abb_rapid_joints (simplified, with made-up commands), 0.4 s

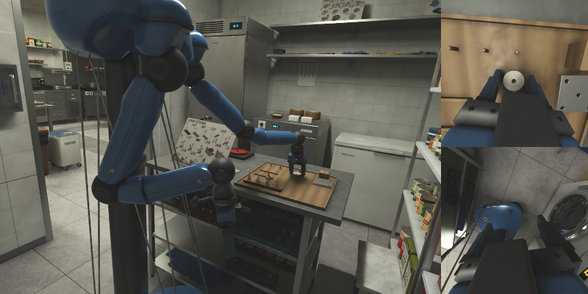R joints 0 -31 140 0 -100 -4, 269 -215 918, 15 0 -99, 8 -100 1, 94. L joints 23 41 46 -10 -72 33, 658 498 887, 18 25 -95, 81 -59 0, 57. Torso joints 735. Base. Camera 243 -866 1383, -2 96 -26, 100 4 5
T_ROB_R: MoveAbsJ [0.0,-31.4,140.5,0.1,-100.4,-4.4], v10, fine, tool0;
T_ROB_R: g_MoveTo 94.0;
T_ROB_L: MoveAbsJ [22.8,41.4,45.9,-9.8,-72.0,32.5], v10, fine, tool0;
T_ROB_L: g_MoveTo 57.4;
Set_torso [735.3];
Set_base [0.0,0.0,0.0];

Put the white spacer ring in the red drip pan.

T_ROB_L: MoveAbsJ [22.8,41.4,46.0,-9.8,-72.1,32.5], v10, fine, tool0;
T_ROB_L: g_MoveTo 29.8;
